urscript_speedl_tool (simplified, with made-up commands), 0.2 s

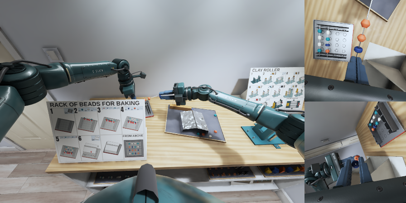R 54 367 473, -91 30 29, 27 95 -13, 17. L -96 400 464, 20 98 3, 13 0 -99, 1. Base. Camera 571, 0 65 76, 100 0 0

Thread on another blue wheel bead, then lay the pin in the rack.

right: speedl(in_tool([0.025, 0.003, 0.021, 0.00, 0.00, 0.00]), a=5)
right: rq_move(222)
left: speedl(in_tool([0.000, 0.000, 0.000, 0.00, 0.00, 0.00]), a=5)
left: rq_move(255)
set_base([0.000, 0.000, 0.00])
